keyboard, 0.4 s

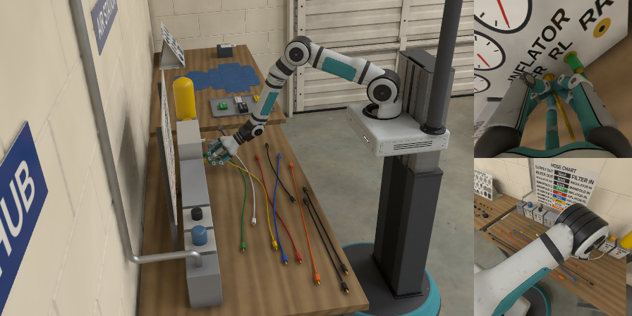R -179 1056 1873, -84 51 -19, 53 84 -12, 6, tips 0 -10 140, 10 -4 143, 9 7 142, -9 8 142, -11 -4 143. Base. Camera 1118, -3 49 87, 100 5 0

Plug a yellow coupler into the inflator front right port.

> d5 w1 z5 thumb 0 -3 2 index 3 -2 3 middle 2 2 4 ring -1 3 4 little -2 -1 4
